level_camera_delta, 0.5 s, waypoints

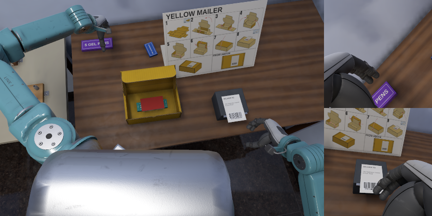R 310 762 174, -44 90 -2, 27 15 95, 48, tips 15 15 125, 21 79 125, 4 78 125. L -227 787 586, 7 99 -11, -2 -11 -99, 92, tips 15 7 125, 21 -100 125, 4 -100 125. Base. Camera 1736, 1 94 34, 100 -1 0

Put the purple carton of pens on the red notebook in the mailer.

R500500500500500500501t500500500i500500500m500500500 L424576562512485509501t500500500i500499500m500500500 B500500500
